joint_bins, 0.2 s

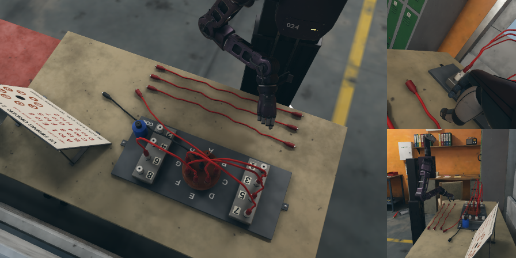R joints -16 27 -50 129 -33 -60 58, 287 -13 85, 22 17 -96, 96 12 24, 13, tips 12 21 104, 13 57 105, 6 36 62, -8 34 56, -18 33 50. Torso joints 791. Base. Camera 854 -160 1178, -40 -10 -91, -22 98 -1

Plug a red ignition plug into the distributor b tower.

100 125 133 122 121 160 174 40 128 128 128 128 128 128 128 128 128 128 128 128 128 128 128 128 128 128 128
